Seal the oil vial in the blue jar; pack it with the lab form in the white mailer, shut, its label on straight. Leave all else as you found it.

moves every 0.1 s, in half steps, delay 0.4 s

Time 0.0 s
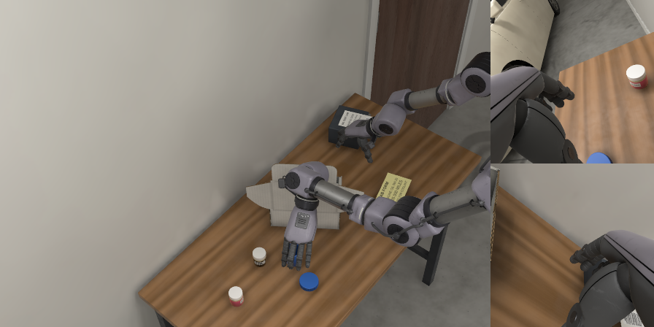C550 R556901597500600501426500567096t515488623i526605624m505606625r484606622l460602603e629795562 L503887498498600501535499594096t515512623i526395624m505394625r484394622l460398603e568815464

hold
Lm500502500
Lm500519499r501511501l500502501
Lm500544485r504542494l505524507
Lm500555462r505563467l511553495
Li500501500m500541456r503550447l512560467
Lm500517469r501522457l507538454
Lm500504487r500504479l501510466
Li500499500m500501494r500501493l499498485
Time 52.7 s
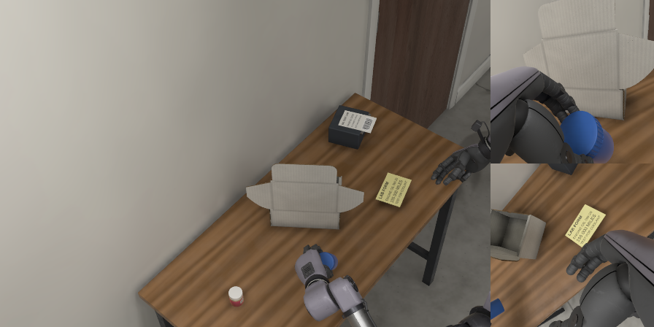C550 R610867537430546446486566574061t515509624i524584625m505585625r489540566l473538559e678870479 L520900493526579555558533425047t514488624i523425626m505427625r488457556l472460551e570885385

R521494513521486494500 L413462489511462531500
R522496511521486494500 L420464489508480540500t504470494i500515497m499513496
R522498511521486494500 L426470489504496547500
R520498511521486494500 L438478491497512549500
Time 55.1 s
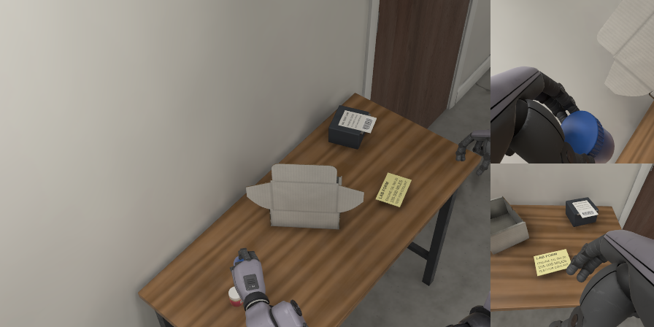C550 R630866548465587465456517588061t515509624i524584625m505585625r489540566l473538559e690865482 L470884482470566568504572431047t515488625i523425626m505427625r488457556l472460551e530873365

L494494506 B546503552
R494498504 B556505563
B562506569
B566506574
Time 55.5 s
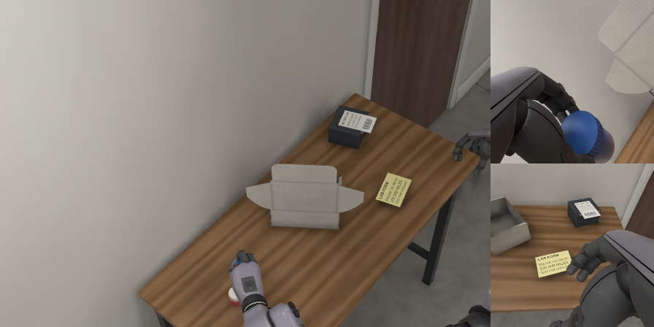C550 R623866551466587464453517586061t515509624i524584625m505585625r489540566l473538559e682865490 L465885479468567567506572431047t515488625i523425626m505427625r488457556l472460551e528872365

B565506573
B558505566
B550505557
B539503545
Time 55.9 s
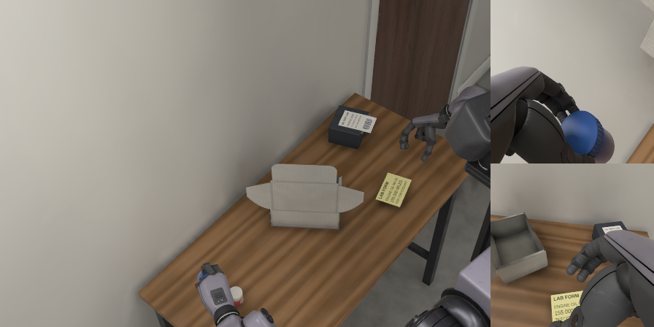C550 R581866566473587459438517576061t515509624i524584625m505585625r489540566l473538559e648865518 L439884467457567561518572433047t515488625i523425626m505427625r488457556l472460551e520872367

Lt501470494i500515497m499513496 B527502531
B513500515
hold
hold
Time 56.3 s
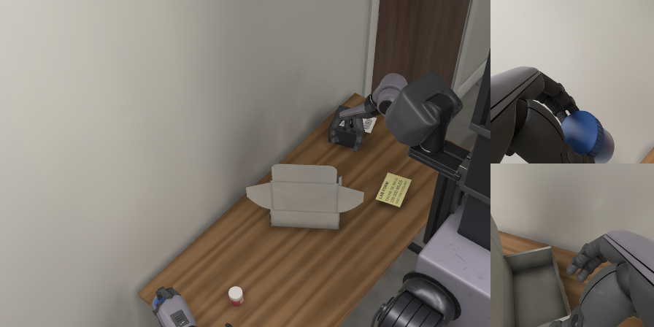C550 R537866574481587454425517564061t515509624i524584625m505585625r489540566l473538559e614865537 L414884451446566552529573438047t515488625i523425626m505427625r488457556l472460551e514872366

hold
hold
hold
hold
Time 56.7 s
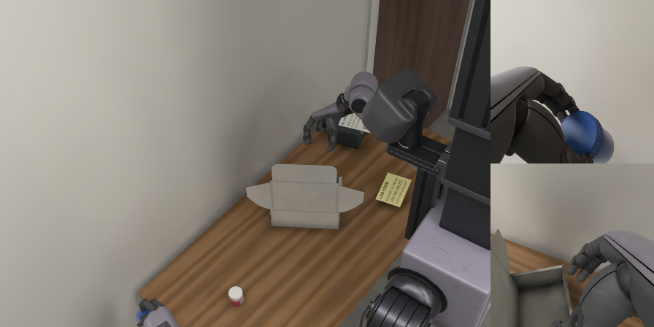C550 R527866574483587454423517561061t515509624i524584625m505585625r489540566l473538559e609865540 L410884446444567550532572439047t514488624i523425626m505427625r488457556l472460551e513872366

hold
R499506497500498500500t500502500i500498500m500498500 L501484503511494506500t504471495i500515497m499513496
R499514496501496498500t500505500i500495500m500495500 L504468506519488512500
R498522493501494498500i500495500 L510460507528484517500
